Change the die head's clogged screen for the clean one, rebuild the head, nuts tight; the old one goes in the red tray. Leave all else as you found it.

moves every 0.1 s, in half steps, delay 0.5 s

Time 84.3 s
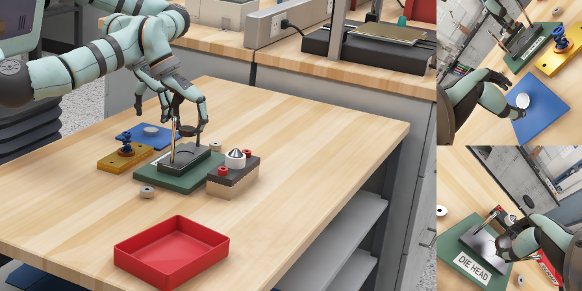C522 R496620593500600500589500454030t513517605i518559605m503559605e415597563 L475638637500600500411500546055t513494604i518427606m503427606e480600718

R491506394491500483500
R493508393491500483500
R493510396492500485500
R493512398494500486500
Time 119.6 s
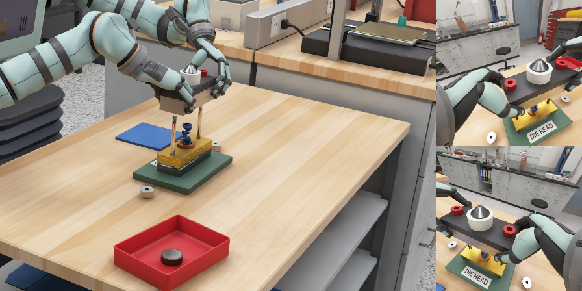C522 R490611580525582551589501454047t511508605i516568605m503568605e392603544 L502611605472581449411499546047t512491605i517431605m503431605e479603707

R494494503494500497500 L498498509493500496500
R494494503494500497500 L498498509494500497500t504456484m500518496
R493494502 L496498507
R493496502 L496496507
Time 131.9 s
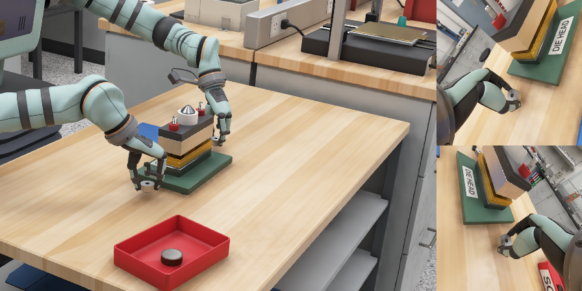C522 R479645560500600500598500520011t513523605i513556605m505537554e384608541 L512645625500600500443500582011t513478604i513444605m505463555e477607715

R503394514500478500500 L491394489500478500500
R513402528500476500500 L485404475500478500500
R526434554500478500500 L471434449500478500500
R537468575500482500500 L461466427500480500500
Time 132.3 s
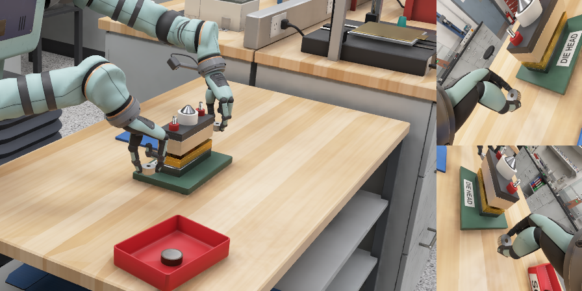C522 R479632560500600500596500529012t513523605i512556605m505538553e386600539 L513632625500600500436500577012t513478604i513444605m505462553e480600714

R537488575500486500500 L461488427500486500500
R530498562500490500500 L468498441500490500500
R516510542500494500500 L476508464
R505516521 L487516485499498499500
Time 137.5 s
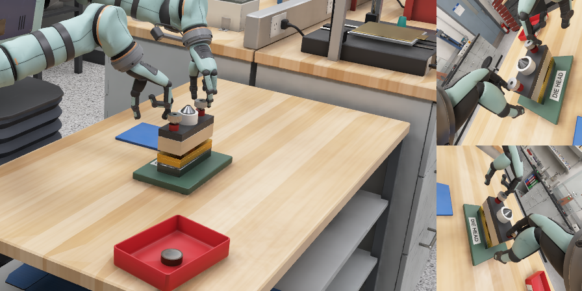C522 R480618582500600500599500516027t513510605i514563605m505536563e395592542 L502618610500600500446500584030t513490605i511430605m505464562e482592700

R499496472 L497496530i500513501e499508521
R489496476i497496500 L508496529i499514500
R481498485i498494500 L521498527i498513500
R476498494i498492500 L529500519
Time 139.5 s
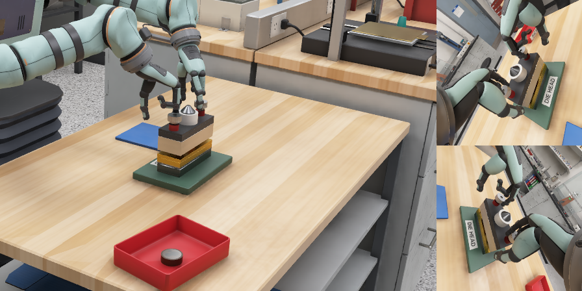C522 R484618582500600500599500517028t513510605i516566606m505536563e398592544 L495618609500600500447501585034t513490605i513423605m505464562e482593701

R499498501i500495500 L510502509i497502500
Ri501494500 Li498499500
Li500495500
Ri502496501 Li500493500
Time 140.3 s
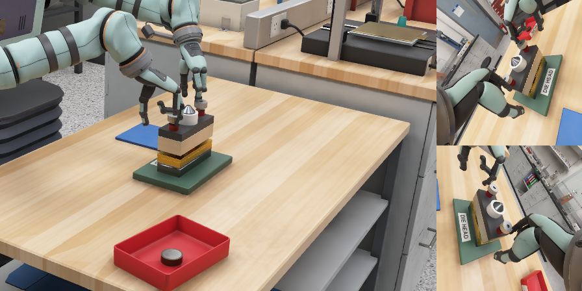C522 R483619575500600500599500515031t513510605i511571605m505536563e395592541 L497619616500600500447500585026t513490605i512438605m505464562e482593707

R494498503i503494500 L499496499i500490500
R485498502500498500500i503494500 L508496497i501489500
R473496503500496500500 L518496495500498500500i501488500
R471496511i503493500 L522496488i500486499
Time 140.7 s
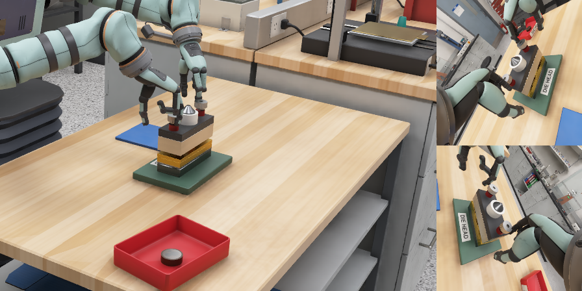C522 R483618575500600500599500515031t513510605i511571605m505536563e395591541 L497619616500600500447500585027t513490605i512436605m505464562e482593707

R477500519 L520498478i500485499
R490502523e504512504 L511502470i500486499
R498502526i502501501 L500500467i501491499
R508498524i501504501 L489496474
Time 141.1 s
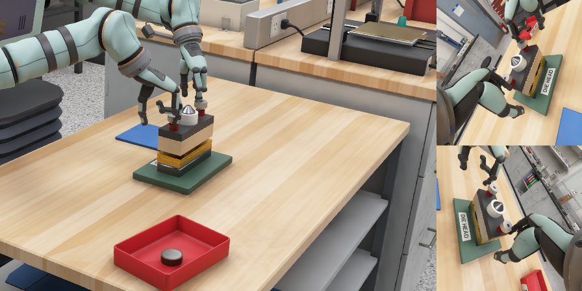C522 R481618575500600499599500515030t513510605i512569605m505536563e393591540 L498618616500600500447500585027t513490605i513437605m505464562e482593707

R515494522i500505501 L482494484i500506501
R522496515i500507500 L476496494i500509501
R529498504i499508500 L473498503i500509501
R527498492i499509500 L476498511
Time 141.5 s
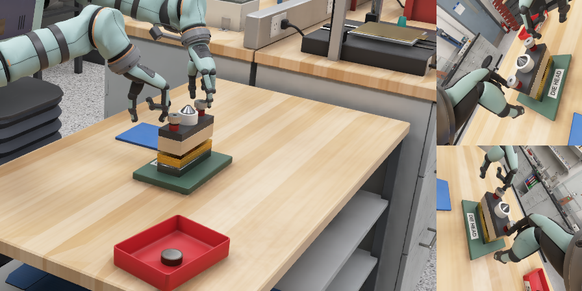C522 R478619579500600500599500516026t513510605i514562605m505536563e392593540 L502619611500600500446500584034t513490605i512423605m505464562e482593701

R522498482i499508500 L480498519i500507500
R512498473i498507499 L487498526i500509500
R499496472i497502499 L496498531i499510500
R488496475i497498499 L508498529i498509500
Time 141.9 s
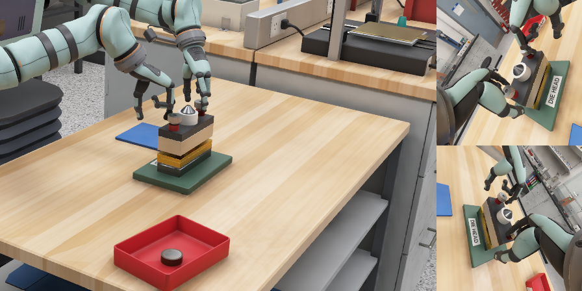C522 R481618583500600500599500517027t513510605i515563606m505536563e397593543 L498618608500600500446500584033t513490605i513425605m505464562e482593699

R481498482i497496500 L518498525
R476498491i498492500 L526500516
R472498498i499490501 L529502504i498498500
R472498510i501489501 L525502493i498495500
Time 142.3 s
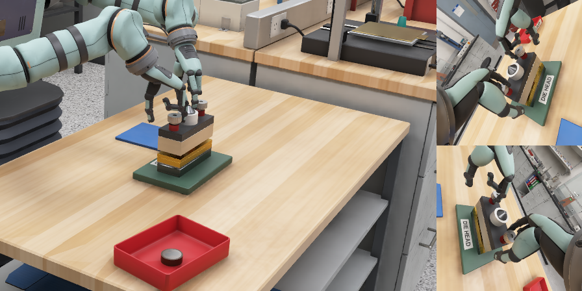C522 R485618579500600500599500517033t513510605i515575605m505536563e398592543 L494619611500600500447500585031t513490605i515429605m505464562e482593704

R475498521i502490501 L519500482i498492500
R486500528i502493500 L510500474i499490500
R498500528 L502500472i499489500
R510500525i502500500 L489500471i500490500
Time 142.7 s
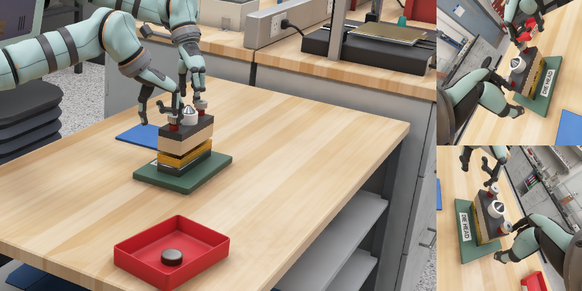C522 R481618575500600499599500517033t513510605i510576604m505536563e393592540 L498618615500600499446501584026t513490605i513440605m505464562e482593707

R516500521i502503500 L478498477i501494500
R522500512i501506501 L473496488
R527500503i500508501 L473496503i502501500
R527500492i499510501 L475498512i501503500
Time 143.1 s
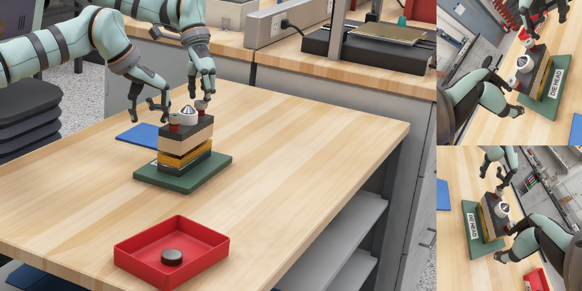C522 R477618579501600499599500516027t513510605i512563605m506536563e392592540 L502619612500600500445500584028t513490605i511435605m505464562e482593702

R522500482i498511500 L481500518i501505500
R513498471i497512500 L489500512i500508501
R503498464i496507499 Li499510501
R489498471 Li499510500
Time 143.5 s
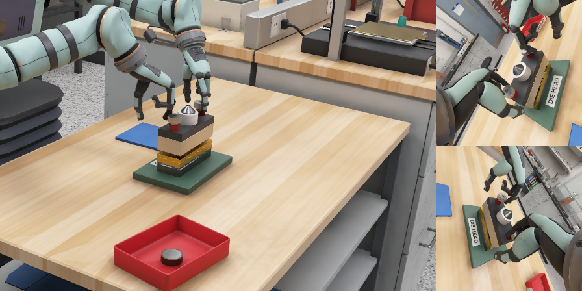C522 R482618583500600500599500517026t513510605i515561605m506536563e397592543 L497619608500600500446500584033t513490605i512425605m505464562e482593700

R478498483i498498499 Li499508500
R473496494500500500500i499496500 Li499507500
R470494503i500495500
R474496511i502493501 Li499502500
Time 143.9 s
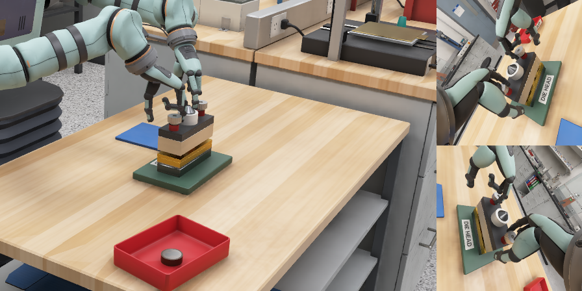C522 R485619579500600500598500517033t513510605i514575605m506536563e397592543 L494619610500600500446500584033t513490605i514426605m505464562e482593702

R478498521i502492501 Li498501500
R487498529i503493501 Li498500500
R499498531 Li499499500
R511500529 Li499499499
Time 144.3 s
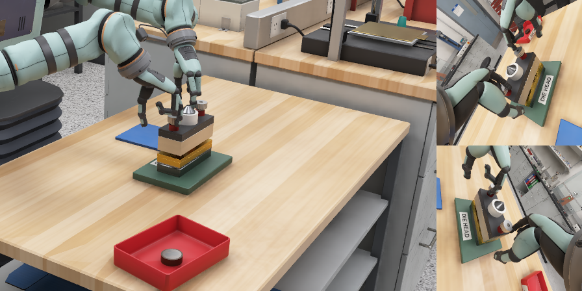C522 R481619575500600500599500517033t513510605i510575604m506536563e392592540 L494619610500600500446500584028t513490605i514434606m505464562e482593702

R521500525 Li499499499
R526500516i501504500 Li499499499
R530500506i500507500 Li499498500
R528500493i499509500
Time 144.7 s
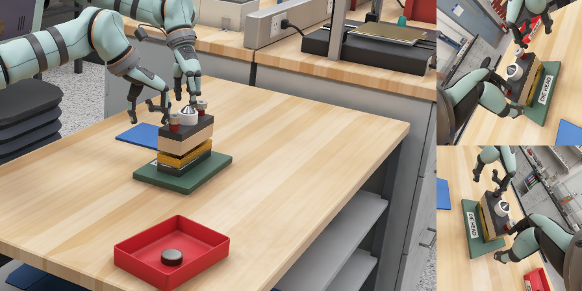C522 R477619578500600500599500516028t513510605i512566605m506536563e392592539 L494619610500600500446500584028t513490605i513434606m505464562e482593702

R523500483i499510500
Ri499510500
R505498488i498506500 Li498499500
Ri498501500 Li497498500
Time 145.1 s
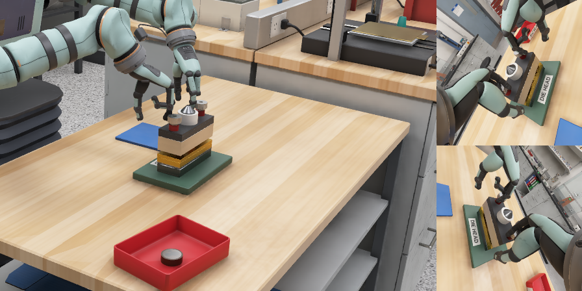C522 R481619583500600500598500517026t513510605i514561605m506536563e397592543 L494619610500600500446500584029t513490605i513433605m505464562e482593702

Ri497498500
hold
Ri498496500 Li498496499
R499498501i499495500
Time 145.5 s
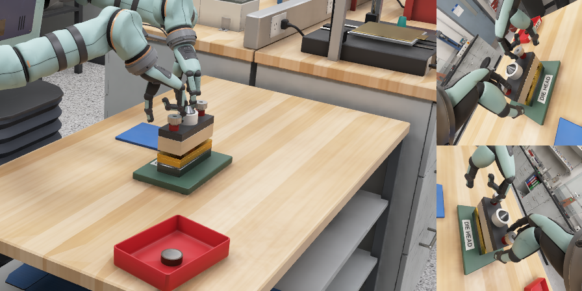C522 R485619580500600500598500517032t513510605i515574605m506536563e398592544 L494619610500600500446500584029t513490605i513433605m505464562e482593702

Ri499494500
Ri500493500 Li498496500
L503496506
R498498490i501492499 L502496515i498495500
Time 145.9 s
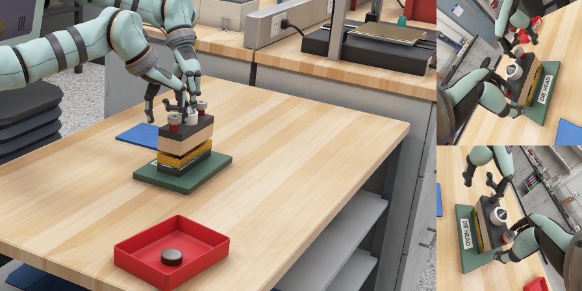C522 R485619580500600500599500517032t513510605i511573605m506536563e398592544 L494619610500600500447500584029t513490605i513433605m505464562e482593702

R495498479i501492499 L504496525
R488498478i501491499 L513496528
R479498484i501490500 L521496525i496498500
R471498493 L529498516
R470498503i502490500 L531500504i496494499
R474500511 L528502490i497492499
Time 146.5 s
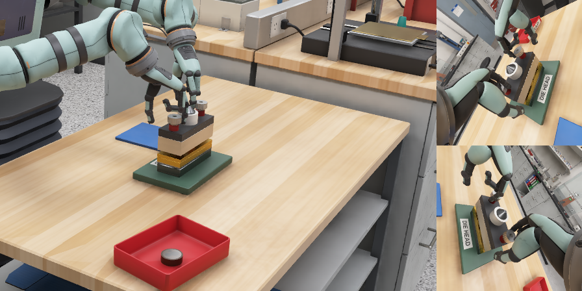C522 R485619579500600500599500517032t513510605i512573605m506536563e397592543 L494619612500600500447500585030t513490605i514430605m505464562e482593704

R480500519 L520502481i498492499
R487500526i502499501 L509500473i499492500
R496500529i502502501 L500498470
R507498525i502504501 L489496476i500498500
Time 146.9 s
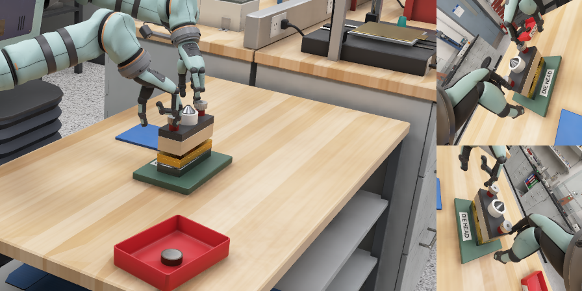C522 R481619575500600500599500516029t513510605i511567605m506536563e393592540 L498618616501600500447501585028t513490605i512435606m505464562e482593707

R515496522i501506501 L482496484i502503500
R523496516i501509501 L476498491i502504500
R529498504i500508500 L475498501i502505500
R527498492i499510500 L475498512i502506501
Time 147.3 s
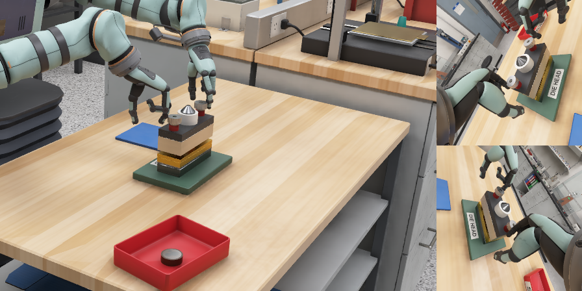C522 R478619579500600500599500517026t513510605i513561605m506536563e392592540 L502619611500600500446500584032t513490605i510427605m505464562e482593702

R519498482i499508500 L478498521i502509501
R509498476i498507500 L484498526i501512501
R499496472i498502499 L494498530i500515500
R486496477i498498499 L506498532i499516500e498508520
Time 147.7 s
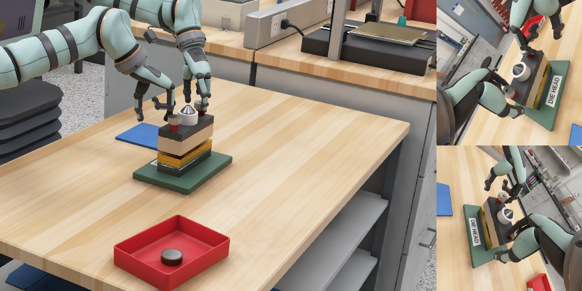C522 R481619583500600500598500517027t513510605i515562606m506536563e397592543 L498619608500600500446500584033t513490605i511426605m505464562e482593700

R479496484500498500500i497496499e481510491 L517496529i498514499
R472496486500484500500i498493500 L528496523i496515499
R468496487499470499500i499493500 L537498515501492499500i494515498
R469498501499464501500i500494501 L544498502501478499500i492513498
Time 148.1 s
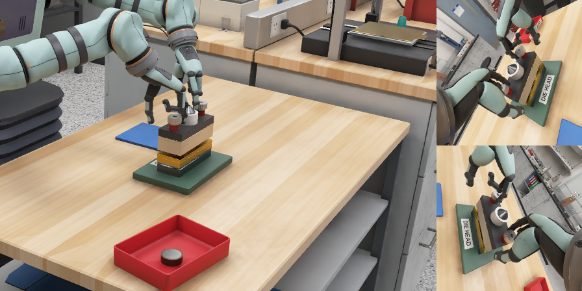C522 R485619578500600500598500517033t513510605i515575606m506536563e397592543 L494619611500600500446501584033t513490605i515425606m505464562e482593704

R478500518499462501500i501497501 L549500488501464499500i491507498
R497502530499462501500i501500501 L534500463500458500500i494494501
R514500532501464501500 L510494444500458500500i494488502
R525496526501464501500 L495492458500450500500i495485502
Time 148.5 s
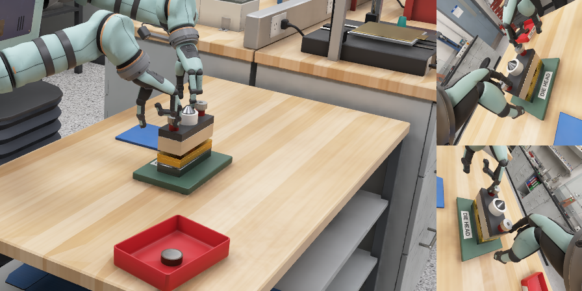C522 R479619573501600500596499529031t513510605i512571605m506536563e391593539 L496619613500600500448500585028t513490605i521435606m505464562e482594706

R535494518500464500500 L491492483501442499500i498489501
R546488509500464500500 L493492499501440499500i500494500
R550484502499466499500 L497494506499444499500i501498500
R533490500499476499500 L500496506499466499500
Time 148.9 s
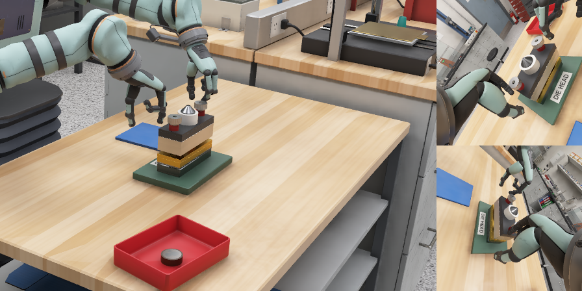C522 R477619578500600499585500552030t513510605i512568606m506536563e393595541 L503619609500600500429500570023t513490605i513445604m505464562e482591695

R511496502500486500500 L499498501500488500500i501500500
R499496501
hold
hold
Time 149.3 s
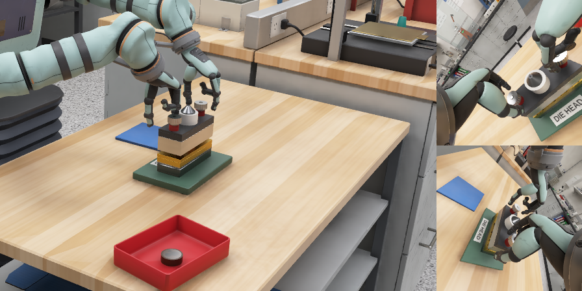C522 R488618580500600500565500576030t513510605i513569606m506536563e405592549 L502618605500600500404500529030t513490605i511432605m505464562e480587686

hold
hold
hold
R499500501t500502500i500498500 L497498503t500497500i500503500
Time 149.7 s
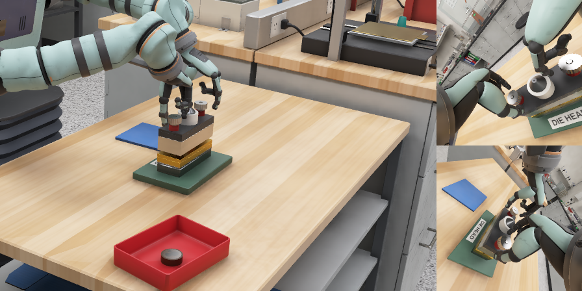C522 R489618580499600500560500580030t513510605i513569606m506536563e407591551 L502618605500600500403500524030t513490605i512432605m505464562e480587684

R497500500t500504500i500495500 L497500506t500495500i500505500
L497500506t500495500i500505500
Rt500505500i500494500 Lt500495500i500505500
Rt500504500i500493500 Lt500496500i500505500
Rt500505500i500493500 Lt500496500i500505500
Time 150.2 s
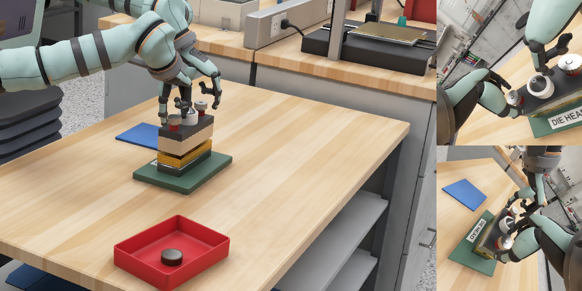C522 R489618580500600500561500580030t513510605i513569606m506536563e407592551 L502618605500600500403500524030t513490605i512432605m505464562e480587685

Rt499505500i500493500 Lt500496500i500505500
Rt499505499i500498499 Lt500496500i500505500
Rt500505499 Lt499495500i500505500
Rt500505500 Li500505500
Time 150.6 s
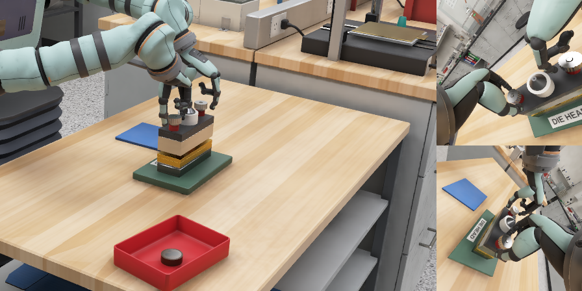C522 R489618580500600500561500580022t513515605i513563606m506536563e407592551 L502618605500600500403500524021t513485605i512438605m505464562e480587685

Rt501503499i501493499 Lt500499500i500502500
R497496503499506499500t501512497i502483496m500500498 L496496502500506500500t501490497i502510497m500500499
R497496503499540499500t502521493i504475492m500500497 L497496503500540500500t502481494i503520493m500500497
R496496502500576500500t502524491i504473489 L497498503500576500500t503475491i505526489
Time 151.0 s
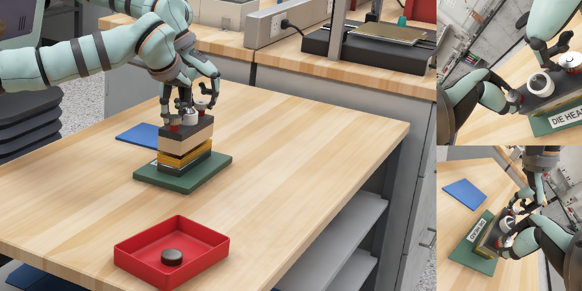C522 R489618580499600500561500580015t512521604i512559606m506536563e407592551 L502618605500600500403500524014t513480605i512443605m505464562e480587685

R494496500500590500500t503524491i504475490m500500497 L499496504500590500500t501476491m500500497
R496496502501592499500m500500497e487494488 L499496501499594501500t498476491i505526489m500500497
R497496500501594499500t509523492i500475490 L497496500499596501500t495477491
R496494499499590499500t512523492i503476490m500500497 L497496500499590499500m500500497
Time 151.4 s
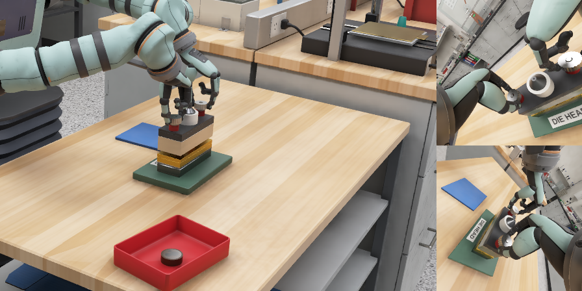C522 R489618580500600499566501575012t513522604i513557605m506536562e405592549 L502618605500600501405500531012t513478604i512444606m505464562e480588688

R496494499499556499500 L497496500499556499500
Rt515523491m500500497
Lt497480492m500500498
R493494496500502500500t516524491i504477491m500501498
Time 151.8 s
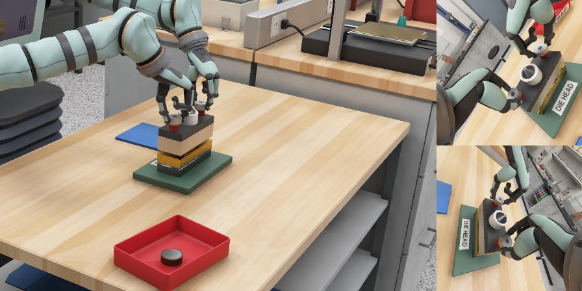C522 R489618581499600500598501518009t505524603i514555605m506537558e401590545 L503618606499600501445499584010t520476604i512444605m505463558e482592697

Rt513519494i503483494 L489494498t498484495i504520493
R493494499t504506499i500494498m500500501 L486492498t499494498i501507498m500500501
R493492502t498499500i498500500 L486492498t501500500i500499500
Rt499498500i499501500 L486492498t501501500i500499500
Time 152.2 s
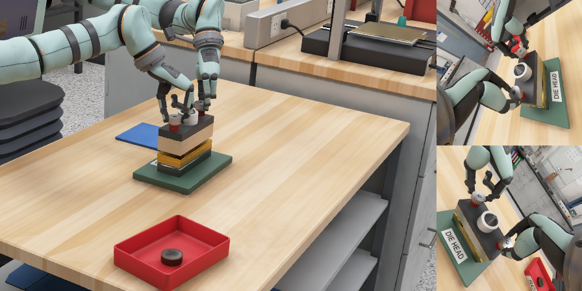C522 R490618581500600500599500485010t504524603i513555605m506537555e403588546 L504618606500600500475500597008t515475603i512445605m506463556e481593697

Rt499498500i498501500 Lt501501500i500499500
Rt500497500i499501499 Lt501502500i500500499
R499496499500494500500t501493500i499503499m500500501 L497498500500494500500t500505500i500496500m500500501
R500498500500460500500t505494500i500504499m500500504 L499498501501460501500t499507500i501495499m500500504
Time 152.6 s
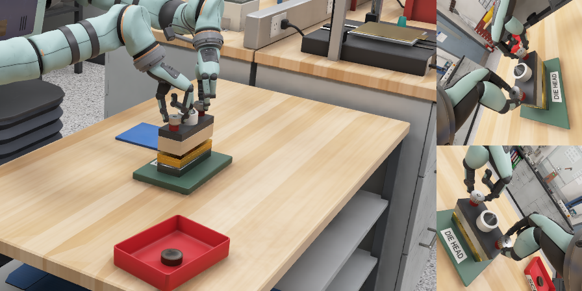C522 R490618580500600500599500485011t505523603i514556605m506537554e403588546 L504618606500600500475500597010t514476604i512443606m506463555e481593697

R497498500500424500500t506496501i500505500m500500505 L499498501503424500500i501496500m500500505
R497496500500410500500t506498501i500502500m500500505 L497496500501410499500t498503501m500500505
R497496500500408500500m500500504 L497496500499408499500e494486462
R497498500500406500500i500499500e528514529 L499496501499406499500t499500500
